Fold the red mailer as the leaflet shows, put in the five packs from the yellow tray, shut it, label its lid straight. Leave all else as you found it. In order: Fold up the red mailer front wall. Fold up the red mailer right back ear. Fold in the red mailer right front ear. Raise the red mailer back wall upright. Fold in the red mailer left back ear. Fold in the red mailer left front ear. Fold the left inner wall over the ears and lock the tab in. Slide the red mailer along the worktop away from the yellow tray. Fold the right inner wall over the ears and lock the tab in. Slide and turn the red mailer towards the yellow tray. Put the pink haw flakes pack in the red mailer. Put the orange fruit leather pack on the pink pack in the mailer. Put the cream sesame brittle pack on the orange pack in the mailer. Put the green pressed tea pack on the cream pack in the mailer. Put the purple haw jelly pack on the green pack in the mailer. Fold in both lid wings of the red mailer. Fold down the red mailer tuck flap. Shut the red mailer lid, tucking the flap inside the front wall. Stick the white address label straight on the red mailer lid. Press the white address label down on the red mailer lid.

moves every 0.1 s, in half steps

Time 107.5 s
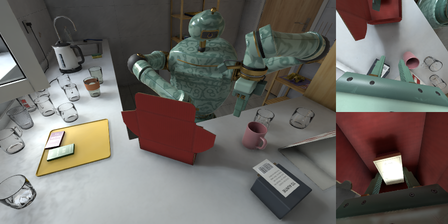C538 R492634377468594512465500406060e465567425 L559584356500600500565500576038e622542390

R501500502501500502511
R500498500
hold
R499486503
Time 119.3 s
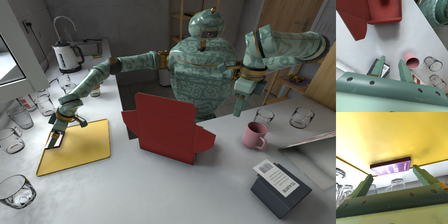C538 R364636379441579484526500403110e427579452 L559584356500600500565500576038e622541390

R501520502
R501514502
hold
hold
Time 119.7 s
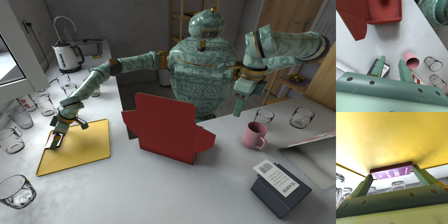C538 R365639379441579484526500403110e427581452 L559584356500600500565500576038e622541390

R501498502500500500460
R501498502500500500460
R499498503500500500460
R498498501500500500490
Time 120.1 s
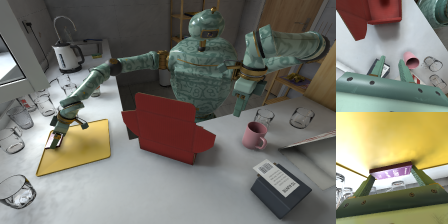C538 R364639379441579484526500403099e427581452 L559584356500600500565500576038e622541390

R500498500500500500490
R503498501498500501490
hold
R504480503500500500500
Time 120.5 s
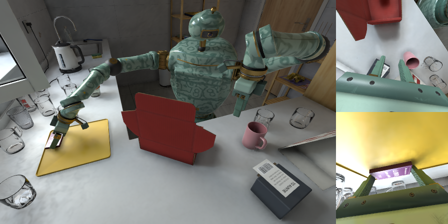C538 R365638379440579484526500403099e427581452 L559584356500600500565500576038e622541390

R509452504
R536440517500494500500
R573454534500486500500
R596468548500482500500
